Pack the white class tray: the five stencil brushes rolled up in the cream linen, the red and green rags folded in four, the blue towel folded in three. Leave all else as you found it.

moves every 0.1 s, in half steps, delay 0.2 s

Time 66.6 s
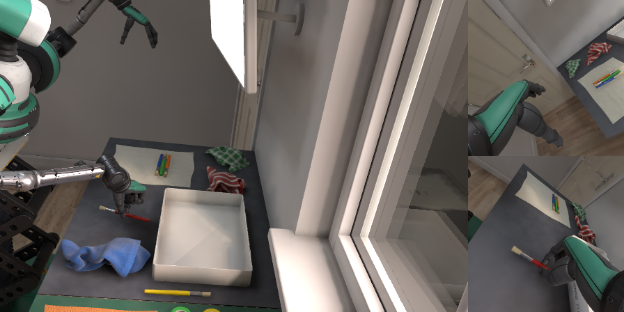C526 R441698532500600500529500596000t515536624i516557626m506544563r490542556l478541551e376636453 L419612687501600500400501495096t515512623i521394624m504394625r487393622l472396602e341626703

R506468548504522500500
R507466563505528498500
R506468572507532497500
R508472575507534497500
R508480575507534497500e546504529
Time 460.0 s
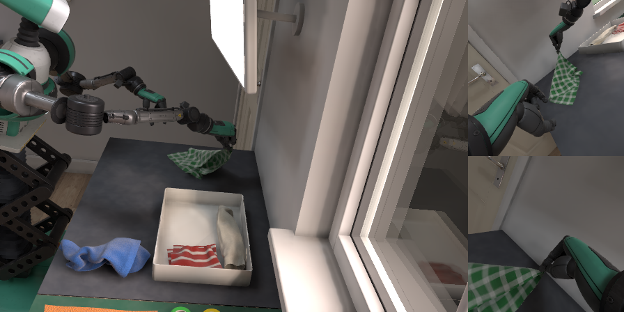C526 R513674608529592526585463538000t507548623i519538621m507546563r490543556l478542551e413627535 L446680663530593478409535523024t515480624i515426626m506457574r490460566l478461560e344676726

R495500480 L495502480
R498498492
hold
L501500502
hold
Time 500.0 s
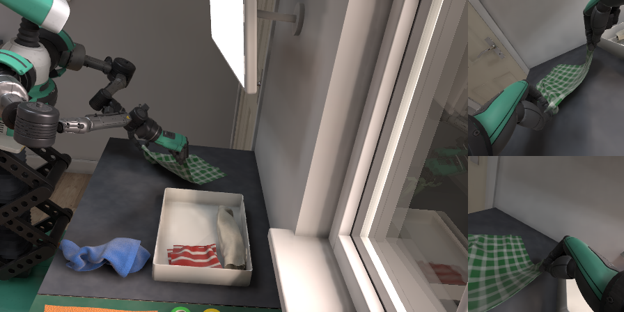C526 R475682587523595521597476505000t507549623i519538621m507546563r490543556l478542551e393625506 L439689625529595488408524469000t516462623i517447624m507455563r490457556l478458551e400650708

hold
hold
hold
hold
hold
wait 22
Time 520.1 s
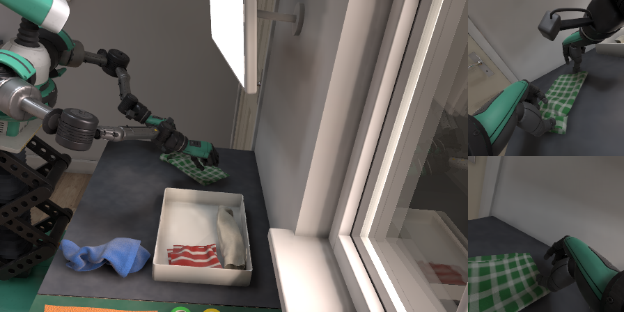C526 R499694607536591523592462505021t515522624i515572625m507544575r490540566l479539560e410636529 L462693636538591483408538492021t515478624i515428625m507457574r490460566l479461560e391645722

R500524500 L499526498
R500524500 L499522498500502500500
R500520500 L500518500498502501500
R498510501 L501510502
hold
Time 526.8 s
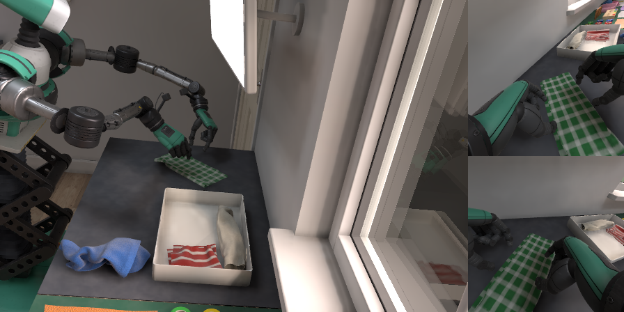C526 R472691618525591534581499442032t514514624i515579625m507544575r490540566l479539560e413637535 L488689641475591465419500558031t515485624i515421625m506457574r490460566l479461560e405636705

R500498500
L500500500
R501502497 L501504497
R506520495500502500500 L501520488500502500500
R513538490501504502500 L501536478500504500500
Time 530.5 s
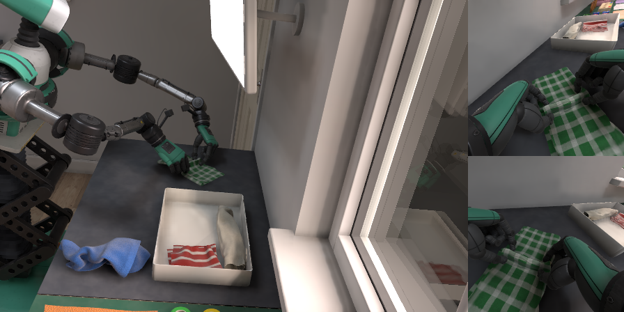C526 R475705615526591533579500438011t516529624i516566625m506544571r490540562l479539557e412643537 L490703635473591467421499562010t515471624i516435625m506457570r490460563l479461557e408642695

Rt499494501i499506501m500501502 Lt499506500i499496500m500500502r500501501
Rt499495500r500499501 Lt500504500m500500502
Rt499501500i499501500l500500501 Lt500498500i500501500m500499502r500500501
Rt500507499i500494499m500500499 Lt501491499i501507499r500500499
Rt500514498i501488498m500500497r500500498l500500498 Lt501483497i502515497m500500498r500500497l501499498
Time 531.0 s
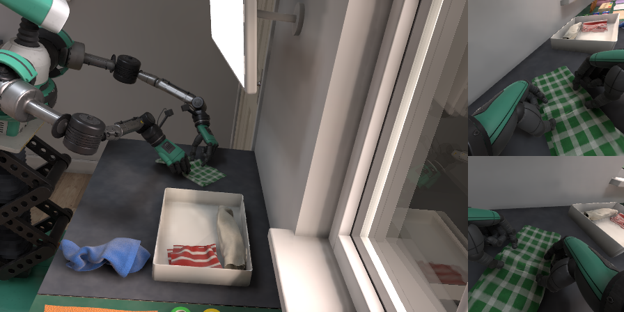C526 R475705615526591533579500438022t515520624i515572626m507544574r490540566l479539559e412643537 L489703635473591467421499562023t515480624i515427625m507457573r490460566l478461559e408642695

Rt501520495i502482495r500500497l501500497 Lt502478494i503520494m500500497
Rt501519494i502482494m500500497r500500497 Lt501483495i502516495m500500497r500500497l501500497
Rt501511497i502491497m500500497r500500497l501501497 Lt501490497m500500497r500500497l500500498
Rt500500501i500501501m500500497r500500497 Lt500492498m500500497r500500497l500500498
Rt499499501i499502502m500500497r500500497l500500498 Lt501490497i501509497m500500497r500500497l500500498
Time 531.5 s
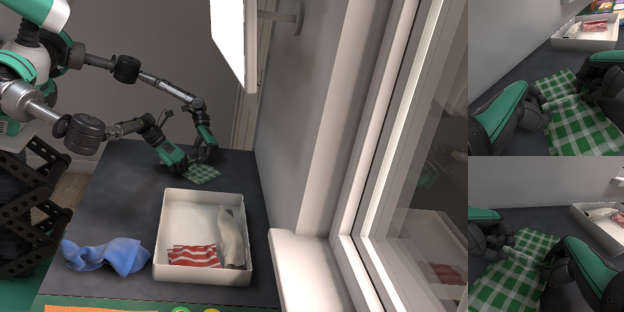C526 R475705615526591533579500438000t516539621i517556621m507544571r490540563l479539557e412643537 L490703635473590467421499562000t516461621i517444621m507456570r490460562l479460556e408642695

Rt499500501i499500501m500500497r500500497l500500498 Lt501490497i501510497m500500497r500500497l500499498
Rt500502500i500498500m500500497l500500498 Lt501489496i502512496m500500497l500499498
Rt500503500i500497500m500500497r500501498l500501498 Lt501488496m500500497r500499498l500499498
Rm500500497r500501498l500501498 Lt501487496i502513496l500499498
Rt500504499i501497499m500501498 Lm500499498
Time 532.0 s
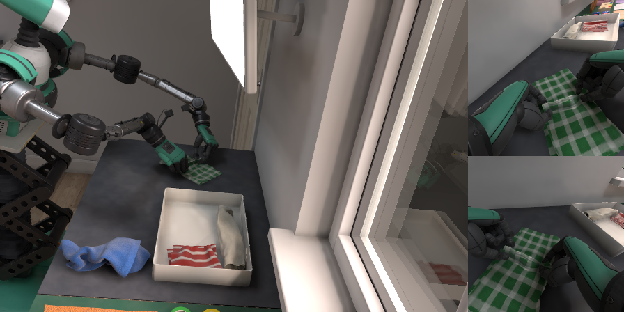C526 R475705615526591533579500438000t516539622i516557623m507544566r490540558l479540553e412643537 L490703635473591467421499562000t516461622i517444623m507456565r490460558l479459553e408642695

Rt500507498i501494498m500501498r499501499l500501499 Lt501486495i502514495r499499499l500499499
Rt500504499i501496499 Lt501485494i502515494
Rr500502499 Lt501484494r499498499
Rt500505499i501495499 Li503515494
Ri500496499
Rt500506498i500494498
Rt500509497i501492497 Lt501484494
Rt501511496i502490496 Li502516493
Rt501514495i503487495
R500496500t501516494i503485494 L499494498t501483493
R500488500t501517493i502484493 L500488500
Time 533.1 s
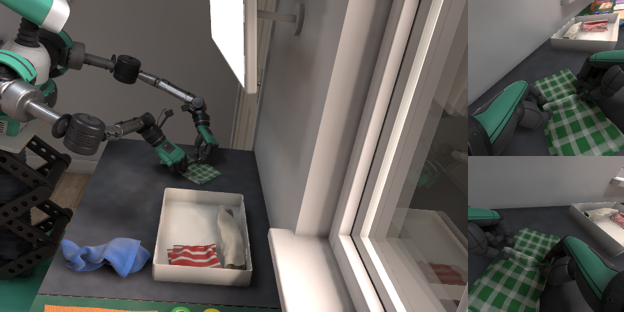C526 R475705615526591533579500438000t516540623i517556624m507545562r490543556l478542551e412643537 L490703635473591467421499562000t516460623i517445624m507455563r490457556l478458551e408642695

R500480500t500510496i500490496 L500482500
R500476500t499505498i499495498 L498478501
R500472500 L498472501
R498466501 L500466500
R498458501500498500500 L502460499499498498500
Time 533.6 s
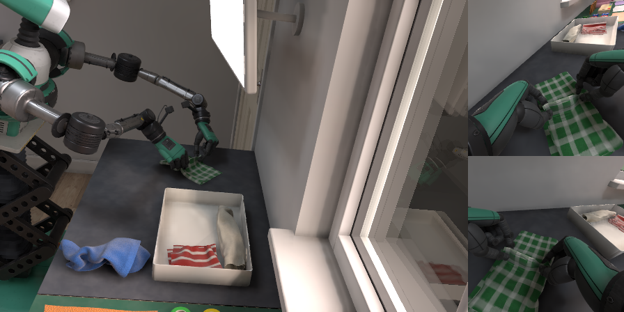C526 R475701615526591533579500438000t516540623i516556624m507545562r490543556l478542551e412642537 L489699635473591467421499562000t516460623i517445624m507455563r490457556l478458551e408641697

R500454500500496500500e501474493 L500456500499496498500
R500450500500496500500e500472491 L500452500500496500500
R497448499499496498500e500476491 L500450500500496500500
R497450497500492500500e498478486 L496450500500494500500
R497448497500488500500e496476482 L490450502500490500500
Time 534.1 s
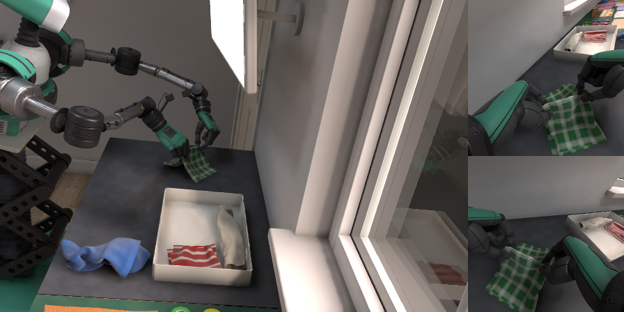C526 R475689615525591534580500440000t516540623i516556624m507545562r490543556l478542551e412636535 L490687635475591466420500560000t516460623i517445624m507455563r490457556l478458551e407635700

R496444495500486500500e493474479 L484444503498484501500
R491442495500482500500 L478444505498480501500
R490442493499478498500 L474442505500478500500e477450541
R490448493499476498500 L470448503501478502500e474450538
R490456493500476500500 L470454501500478500500e474454534
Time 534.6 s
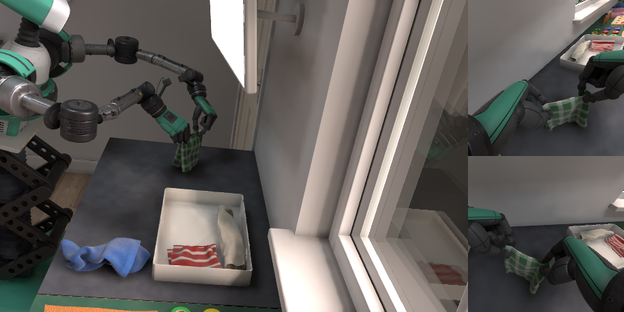C526 R473674615521591537587500451000t516540623i516556624m507545562r490543556l478542551e411630529 L486673635480591463412500548000t516460623i517445624m507455563r490457556l478458551e404626709

R490462493500478500500 L468462502500478500500
R488470492500478500500 L468472502499478503500
R484476494500478500500 L467476500499478503500
R482482495500478500500 L462480498500478500500
R480482496500476500500 L459482497500478500500
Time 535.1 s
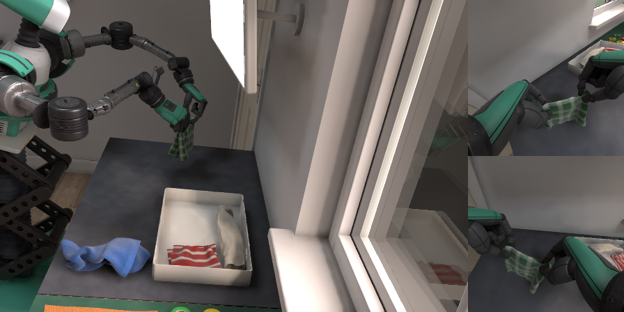C526 R470664613512591540596500471000t516540623i516556624m507545562r490543556l478542551e407626522 L478663636488590459404500528000t515460623i517444624m507455563r490457556l478458551e397615718

R480484494500476500500 L457484498501478502500
R478486495500478500500 L458486499501478502500
R478488495500478500500e483490481 L458488499501478502500e479474512
R479488497500480500500 L462488498501480502500
R483488497500484500500 L466488498500484500500
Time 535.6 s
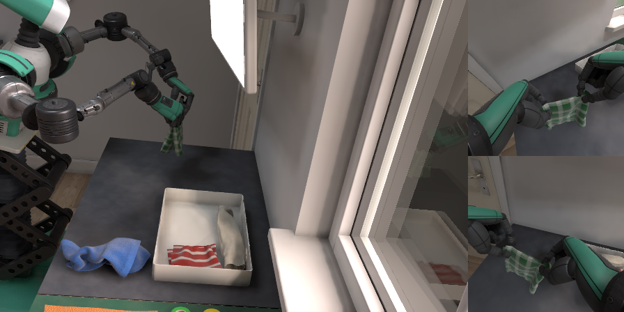C526 R464660612503591542600500492000t516540623i516556624m507545562r490543556l478542551e402625516 L467658635497591458400500507000t515460623i517444624m507455563r490457556l478458551e390608723

R488494497498486501500 L473494499500486500500
R493496499 L485496500
L495498498501498502500
hold
R500498500
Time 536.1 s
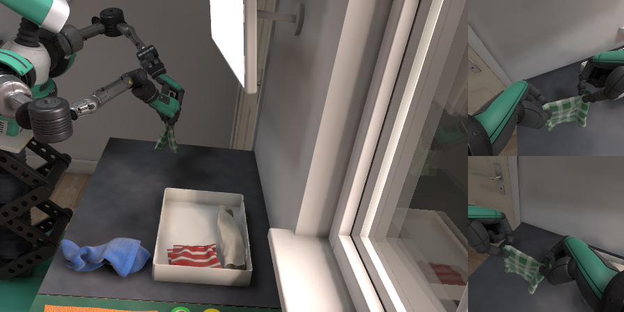C526 R461658611498591542600500505000t516540623i516556624m507545562r490543556l478542551e399624512 L460656635502591458400500495000t514460623i517444624m507455563r490457556l478458551e387604725

hold
hold
hold
hold
hold
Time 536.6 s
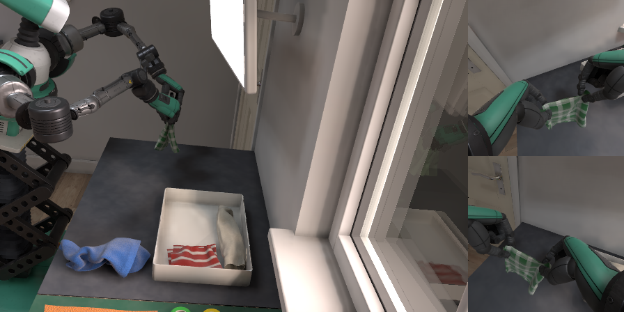C526 R461658611498591542600500504000t516540623i516556624m507545562r490543556l478542551e399624512 L460656635502591458400500495000t514460623i517444624m507455563r490457556l478458551e387604725

hold
hold
hold
hold
hold
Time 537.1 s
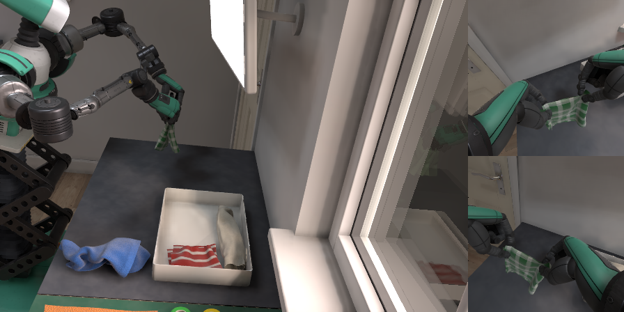C526 R461658611498591542600500504000t516540623i516556624m507545562r490543556l478542551e399624512 L460656635502591458400500495000t514460623i517444624m507455563r490457556l478458551e387604725

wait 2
B500497500
B500490500
B500481500
L499498494 B500471500
B500463500
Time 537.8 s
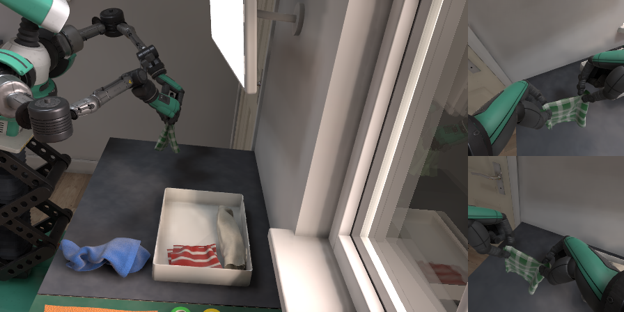C526 R461658610498591541600500504000t516540623i516556624m507545562r490543556l478542551e399624511 L461656634502590457400500495000t514460623i517444624m507455563r490457556l478458551e387604723

B500456499
B500449499
B500444500
B500441500
B500438499
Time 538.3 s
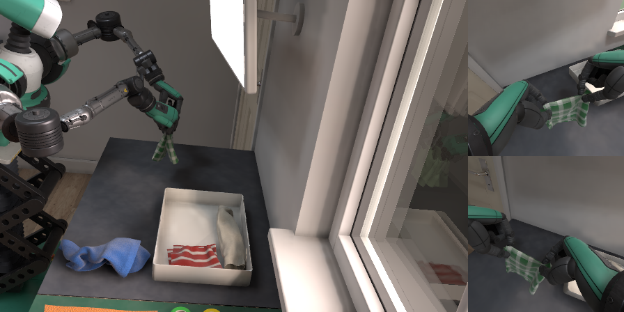C526 R462658588498591542600500504000t516540623i516556624m507545562r490543556l478542551e400624489 L461656612502591457400500495000t514460623i517444624m507455563r490457556l478458551e388604702

B501437499
B501438500
R500500500 B500440500
B500443500
B500448499
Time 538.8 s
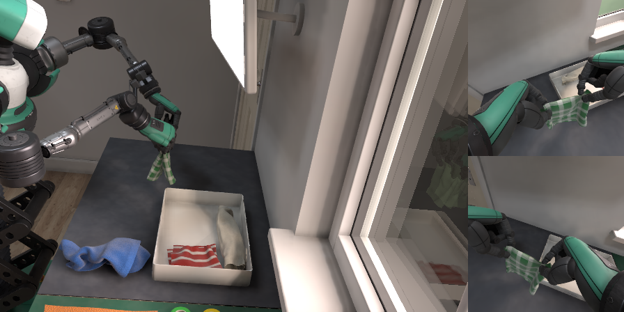C526 R463658554498591542600500504000t516540623i516556624m507545562r490543556l478542551e402624456 L463656578502591458400500496000t514460623i517444624m507455563r490457556l478458551e390604668

B500454499
B500462500
B500470500
B500479500
B500488500
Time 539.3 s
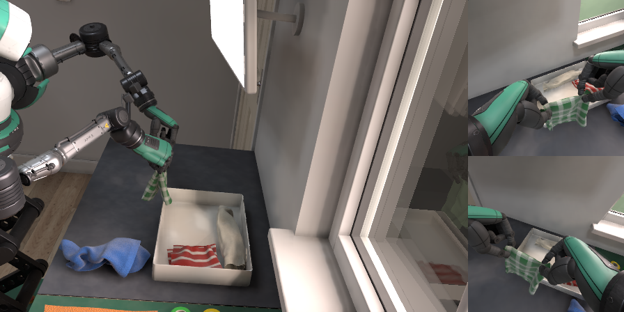C526 R464658527498591542600500504000t516540623i516556624m507545562r490543556l478542551e403624429 L464656551502591458400500496000t514460623i517444624m507455563r490457556l478458551e391604642

hold
hold
hold
hold
hold
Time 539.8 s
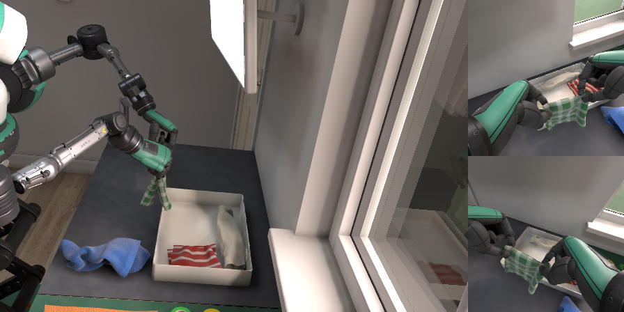C526 R465658522498591542600500504000t516540623i516556624m507545562r490543556l478542551e403624423 L465656545502591458400500496000t514460623i517444624m507455563r490457556l478458551e392604636

hold
hold
hold
hold
hold
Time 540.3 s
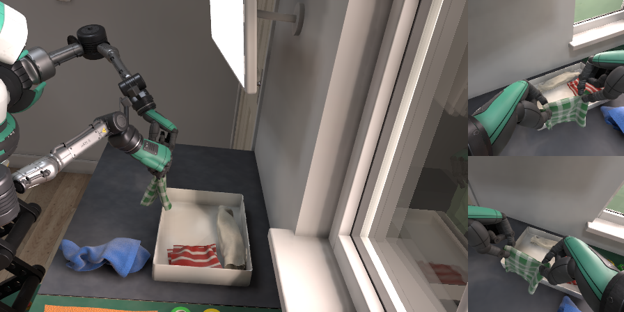C526 R465658522498591542600500504000t516540623i516556624m507545562r490543556l478542551e403624423 L465656545502591458400500496000t514460623i517444624m507455563r490457556l478458551e391604636

R476506496 L476506496
R452514491 L452514491
R448518486500498500500 L447518489
R457524487 L455524488
R476538487 L474538487
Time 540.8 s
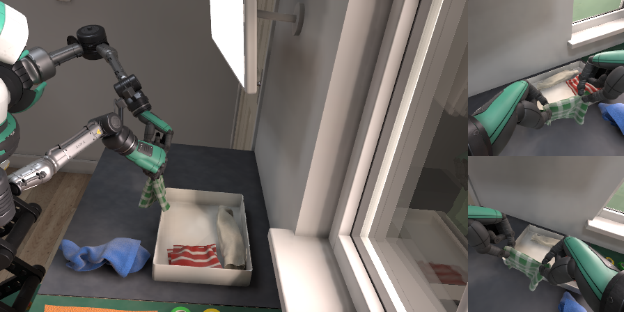C526 R460660521498591542600500504000t516540623i516556624m507545562r490543556l478542551e401624421 L460658545502591458400500496000t514460623i517444624m507455563r490457556l478458551e390605637

R492548488 L492548488e514508492
R501552488 L500552487
R504548489 L502548490
R512536492 L510536493
R520522495e503502503 L521522497
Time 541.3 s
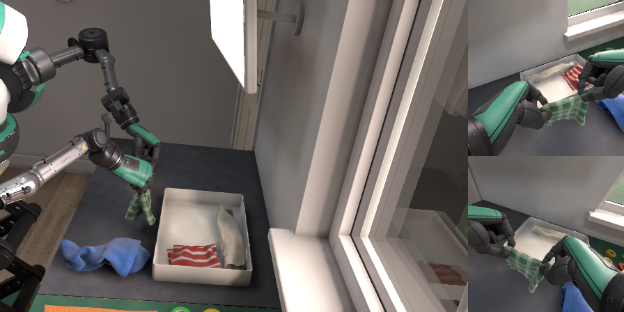C526 R454670518498591542600500505000t516540623i516556624m507545562r490543556l478542551e396629417 L454669541502591458400500496000t514460623i517444624m507455563r490457556l478458551e392607636

R537514499e510500508 L537514499
R553512500e518500516 L553512500
R564512500 L564512501500498500500
R568510500t500507498i501493498 L569510502
R564510501t500509497i502491497 L565510503e524504471
